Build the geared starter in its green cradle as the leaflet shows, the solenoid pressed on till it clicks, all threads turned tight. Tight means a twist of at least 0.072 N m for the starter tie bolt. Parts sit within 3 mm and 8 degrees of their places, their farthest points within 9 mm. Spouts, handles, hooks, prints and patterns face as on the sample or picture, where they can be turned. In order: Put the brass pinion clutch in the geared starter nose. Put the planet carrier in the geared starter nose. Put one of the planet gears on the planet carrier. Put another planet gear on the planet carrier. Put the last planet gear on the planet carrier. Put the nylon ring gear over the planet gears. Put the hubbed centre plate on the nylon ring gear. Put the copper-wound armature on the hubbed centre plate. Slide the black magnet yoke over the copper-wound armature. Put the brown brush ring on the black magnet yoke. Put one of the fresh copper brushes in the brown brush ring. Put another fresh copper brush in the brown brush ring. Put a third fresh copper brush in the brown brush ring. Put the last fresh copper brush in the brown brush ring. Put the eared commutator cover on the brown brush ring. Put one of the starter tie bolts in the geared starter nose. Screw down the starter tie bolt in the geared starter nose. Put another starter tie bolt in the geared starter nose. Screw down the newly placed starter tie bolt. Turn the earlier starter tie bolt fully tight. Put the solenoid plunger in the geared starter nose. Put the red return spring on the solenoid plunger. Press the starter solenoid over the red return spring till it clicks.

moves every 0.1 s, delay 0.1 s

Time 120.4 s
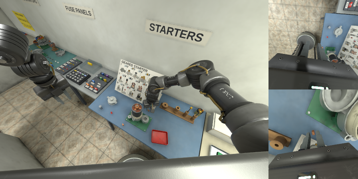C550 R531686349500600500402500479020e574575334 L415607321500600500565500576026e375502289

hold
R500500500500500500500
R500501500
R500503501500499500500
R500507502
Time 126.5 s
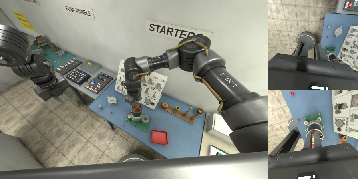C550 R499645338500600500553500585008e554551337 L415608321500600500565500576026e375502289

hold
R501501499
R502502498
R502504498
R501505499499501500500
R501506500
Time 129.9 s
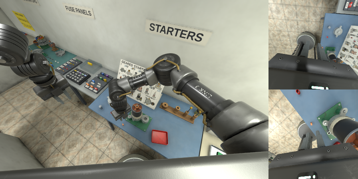C550 R481668320501600499580500560020e532573329 L415607321500600500565500576026e375502289

R497542497e500542486
R499531499500501500500e501530489
R501519499
R500509500
hold
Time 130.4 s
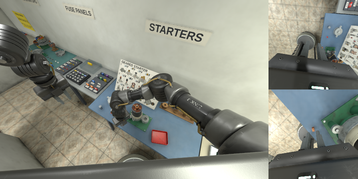C550 R480685319500600499581500559020e532586324 L415607321500600500565500576026e375502289

hold
hold
R501502500
R501505501500501500500
R500510501
R500512500
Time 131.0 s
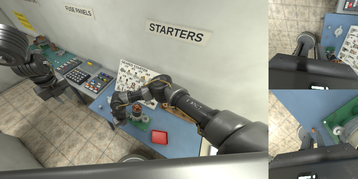C550 R480687319500600500581500558020e532588323 L415607321500600500565500576026e375502289

R500510500
R500506500
R500503500
hold
R500501500
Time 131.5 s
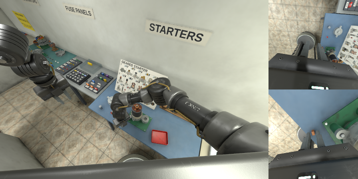C550 R480691319500600500581500558020e531590322 L415607321500600500565500576026e375502289

R500500500500500500488
hold
hold
hold
hold
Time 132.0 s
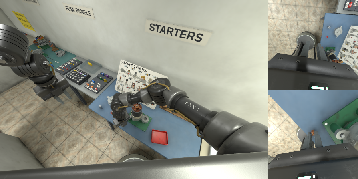C550 R480691319500600499581500558009e531590322 L415607321500600500565500576026e375502289

hold
R500499500501500501497
R500494500
R501485500500500500500
R501470500499498500500
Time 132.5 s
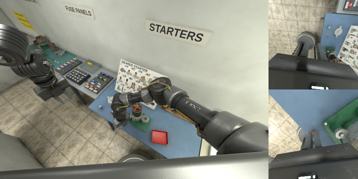C550 R479688319500600500581500558008e532588323 L415607321500600500565500576026e375502289

R503457501500496500500e505472514
R505448503500491500500e508462517
R508445505500487499500e509459516
R509449507500483499500e511461514
R510457507500481500500e511463512
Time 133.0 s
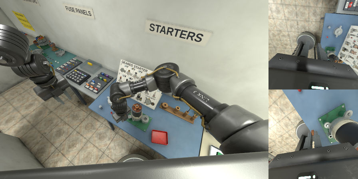C550 R482664321500600501570500571008e537571331 L415608321500600500565500576026e375502289

R511467507499479500500e510460510
R511472507499479500500e506463507
R511476508500479499500e507469505
R511480508500480500500e509477505
R511484507500480500500
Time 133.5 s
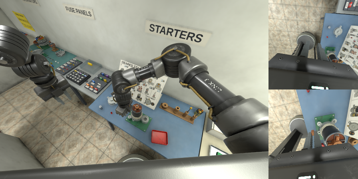C550 R488650325500600500541500591008e541554335 L415607321500600500565500576026e375502289

R511484507500480500500
R511486507499480500500
R511488508500480500500
R511490508500480500500
R510490507500480500500
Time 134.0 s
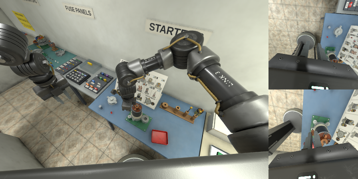C550 R493643329500600500506500600008e547546336 L415607321500600500565500576026e375502289

R511490507500480500500
R511490508500480500500
R511491508500479499500
R511491507500480500500e508486500
R511491507500480500500e509485500
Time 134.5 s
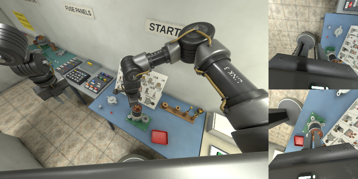C550 R498638333500600500471500596008e552541336 L415607321500600500565500576026e375502289

R511492508500480500500e510489500
R510494508500480500500e512497501
R510494508500480500500e513495501
R511495507500480500500
R511497507500480500500
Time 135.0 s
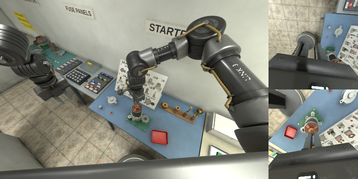C550 R504635337500600500440500580008e557537336 L415608321500600500565500576026e375502289

R511500507500480500500
R510504507500480500500
R510514507500482500500
R508523506500485500500
R505524503500491500500
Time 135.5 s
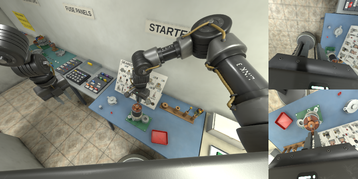C550 R508640340500600500417500556008e561539337 L415607321500600500565500576026e375502289

R502519501
R500510500
hold
hold
hold
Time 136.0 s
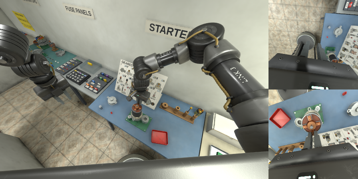C550 R509645340500600500416500554008e560543337 L415607321500600500565500576026e375502289

hold
R499502499500499500500
R498503499
R498505499500499500500
R499505499
R500506499
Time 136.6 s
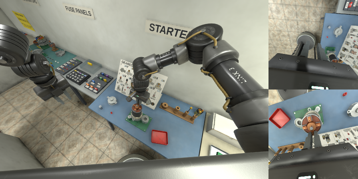C550 R508647340500600500415500553008e559544337 L415608321500600500565500576026e375502289

R500506499
R500506500
R500506500
R500505499
R500505499
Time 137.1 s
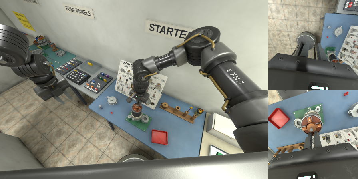C550 R508649340500600500415500553008e559545338 L415607321500600500565500576026e375502289

hold
hold
R500503499
R500501499500500500506
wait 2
R500500500
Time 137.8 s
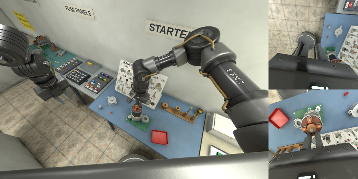C550 R508649340500600500415500553014e559545337 L415607321500600500565500576026e375502289

R500498500
R500494500
R500487500e500487499
R500477500
R500470500
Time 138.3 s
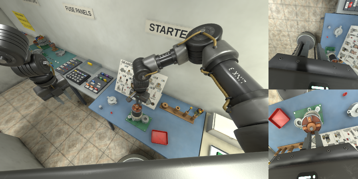C550 R508644340500600500415500553014e559541337 L415607321500600500565500576026e375502289

R500472500
R501480499
R500490500
hold
R500500500
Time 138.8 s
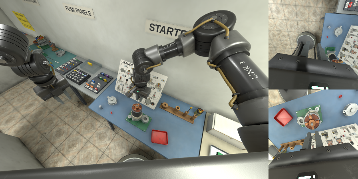C550 R508635340500600500415500553014e561535336 L415607321500600500565500576026e375502289

hold
hold
B500500502
B501500509
B502500519
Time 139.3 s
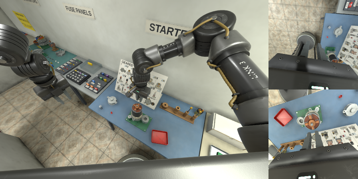C550 R508635340500600500415500553014e561535336 L415607321500600500565500576026e375502289

B502500529
R498500500 B503500538
L497500499 B504500547
R498500499 B504500556
L499500499 B504500563
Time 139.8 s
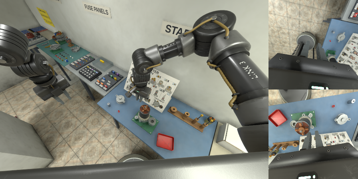C550 R508635340500600500415500553014e561535336 L415607321500600500565500576026e375502288

B505500567
B506500573
R499500500500499500500 B506500576
L500500499 B506500581
B507501582
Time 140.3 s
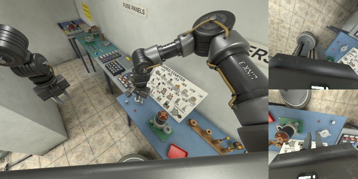C550 R508635340500600500414500552014e560535336 L415607320500600500565500576026e374502288

B507500580
B506500581
B506500578
B506500574
B506500569
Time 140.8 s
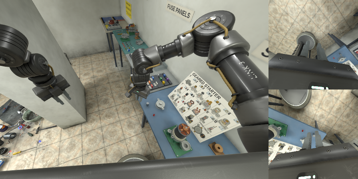C550 R508635340500600500415500552014e561535336 L415607320500600500565500576026e375502289

B505500564
B504500557
R501499500 B504500548
L501499500 B504500539
B503500531
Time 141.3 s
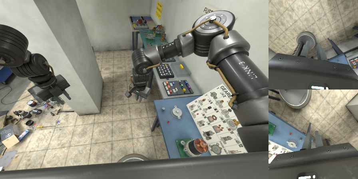C550 R508635340500600500415500552014e561535337 L415607320500600500565500576026e375502289

R502501500 B501500522
R502500500500501500500 L502500501 B501500511
R502500499 B501500500
B501500490
B502500479
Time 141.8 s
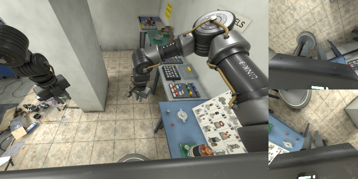C550 R508635340500600500415500553014e561535337 L415607321500600500565500576026e375502289

R502500501 L502499501 B504500468
B506500458
L503500502 B507500450
R502500500 B508500442
R502500500 B509500436
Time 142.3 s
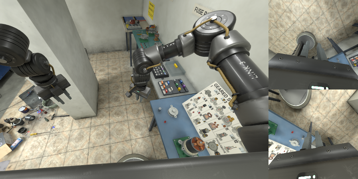C550 R509635340500600500415500553014e561535336 L415607321500600500565500576026e375502289

B510500429
B511499425
B511499421
B511499420
B511499420
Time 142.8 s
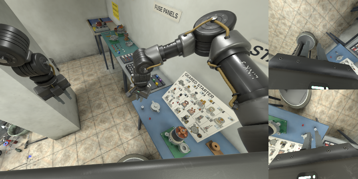C550 R509635340500600500415500553014e561535336 L415607321500600500565500576026e375502289

L501499499 B511499422
B510499424
B510499428
B509499434
B508499440
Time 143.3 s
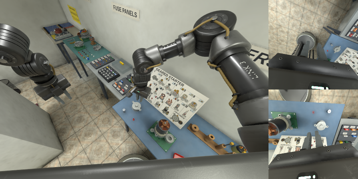C550 R509635340500600500415500553014e561535336 L415607321500600500565500576026e375502289

B507500447
B506500456
B505500466
B503500477
R498500499 L498500498 B502500487
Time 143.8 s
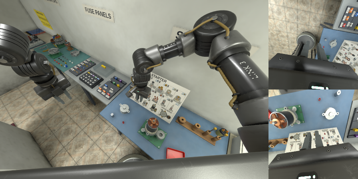C550 R508635340500600500415500553014e561535336 L415607321500600500565500576026e375502289

hold
hold
hold
hold
hold
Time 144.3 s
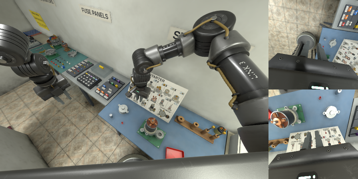C550 R508635340500600500415500553014e561535337 L415607321500600500565500576026e375502289

R498499501
R493499503500499500526
R484508506500498500500
R476520509500497500500
R470533511500496500500
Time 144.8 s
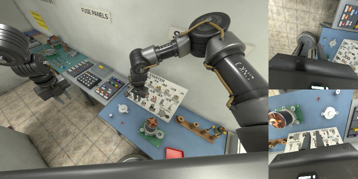C550 R503639342500600500414500550032e555538337 L415607321500600500565500576026e375502289

R466539514500495500500
R464544514500495500500
R465546513500495501500
R467547513501496501500
R470547512501496501500e462550483
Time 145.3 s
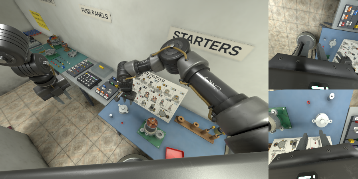C550 R486660349500600499410501543040e535557332 L415607321500600500565500576026e375502289

R474547510501497500500e465553477
R481545507501498500500e469552475
R489534504501498500500
R496523502
R499511501
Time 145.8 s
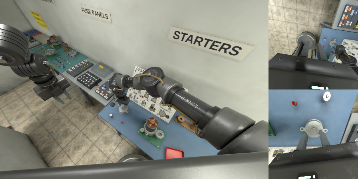C550 R478679352500600499408501540040e521577322 L415607321500600500565500576026e375502289

hold
hold
hold
hold
R500503501
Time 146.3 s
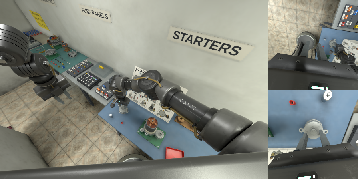C550 R477680352500600500408500540040e520578321 L415607321500600500565500576026e375502289

R500506501500501501500
R500510501
R500512501
R500510500
R500507500
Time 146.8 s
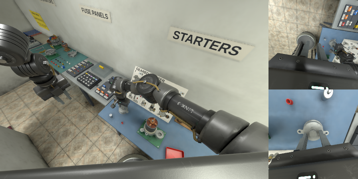C550 R477685352499600500408500540040e518582319 L415607321500600500565500576026e375502289

hold
R500502499
hold
R500500499500500500479
R500500500
hold
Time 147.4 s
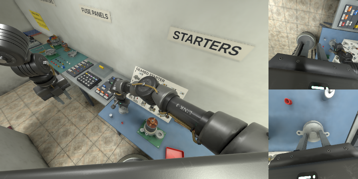C550 R477686352499600500408500540040e517583318 L415607321500600500565500576026e375502289

hold
hold
hold
R501496500500500500492
R501491500
R502480499500502500500
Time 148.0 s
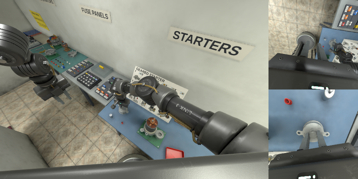C550 R477685352500600500408500540025e519582319 L415607321500600500565500576026e375502289

R505467497500504500500
R510457492500508500500
R516452487500512500500
R521455483499516500500
R523460481499519500500
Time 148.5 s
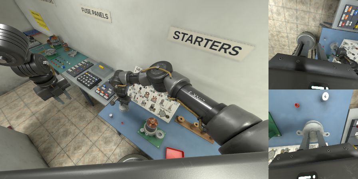C550 R482667349499600501415499552025e535568331 L415607321500600500565500576026e375502289

R524468480499520500500
R523473479499520500500e531481510
R524476480499519499500e525474508
R524479479499519499500e523474506
R524481479499520499500e520475505
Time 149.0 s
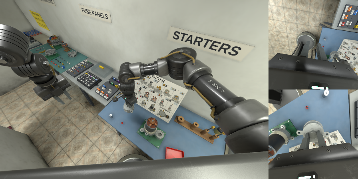C550 R493652339499600501436499577025e550558336 L415608321500600500565500576026e375502289

R524481479499520500500e521478504 Le500501499
R524481479499520500500e521479503 Le500502499
R524480480499520500500e520477501
R524481480499520499500e519480501
R524481479499519499500e519484500
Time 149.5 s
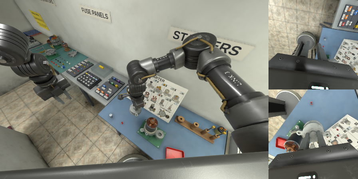C550 R505642329499600500466499594025e560546338 L415607321500600500565500576026e375502289

R524481479499519500500e520485499
R523482480500519500500e516479498
R523484480500520500500e514476497
R523485480499520499500e513480497
R523488480499520500500e516487497
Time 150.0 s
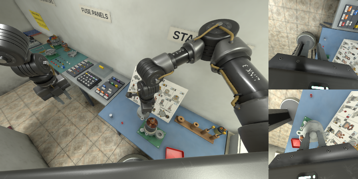C550 R517633319499600501499499600025e569537337 L415607321500600500565500576026e375502289

R523491480499519500500
R522500482500518500500
R519510484499516500500
R513518488499511500500
R506518494500506499500
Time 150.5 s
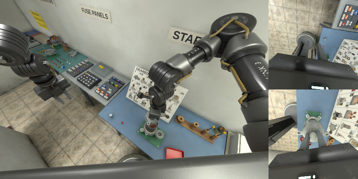C550 R527633310499600500530500595025e576539337 L415607321500600500565500576026e375502289

R502513498500502499500
R500506500
hold
hold
hold
